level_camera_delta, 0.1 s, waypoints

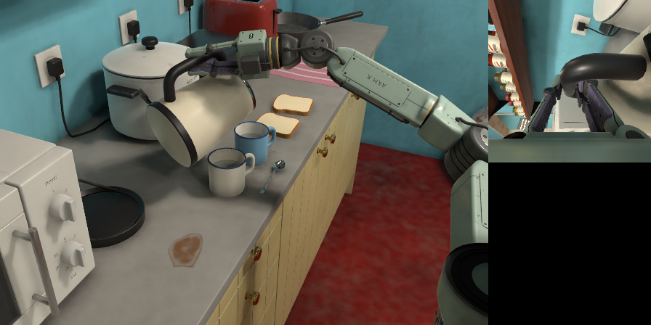R -92 386 980, -98 15 13, 17 97 16, 22. Camera 681, 1 54 84, 100 -2 0

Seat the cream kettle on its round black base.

R501497500499500502478
